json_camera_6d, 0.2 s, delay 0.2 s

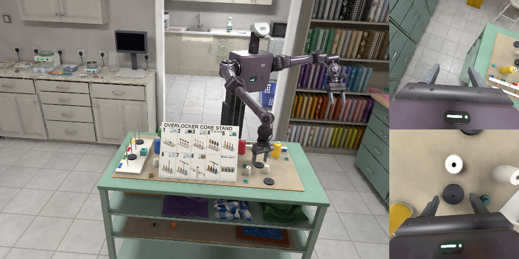R 397 195 1748, -4 89 46, -90 17 -40, 75. L 915 -176 1822, 8 99 -12, -98 6 -19, 71. Base. Camera 1808, 4 -89 -46
{"right": {"position": [0.397, 0.195, 1.748], "rotation": [0.436, 0.430, -0.791, -0.899, 0.171, -0.403], "gripper": 0.075}, "left": {"position": [0.915, -0.176, 1.822], "rotation": [0.177, -0.131, -0.975, -0.981, 0.055, -0.185], "gripper": 0.071}, "base": [0.000, 0.000, 0.000]}

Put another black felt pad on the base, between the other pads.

{"right": {"position": [0.398, 0.205, 1.752], "rotation": [0.435, 0.430, -0.791, -0.899, 0.171, -0.402], "gripper": 0.075}, "left": {"position": [0.915, -0.176, 1.822], "rotation": [0.177, -0.131, -0.975, -0.981, 0.054, -0.185], "gripper": 0.071}, "base": [0.000, 0.000, 0.000]}
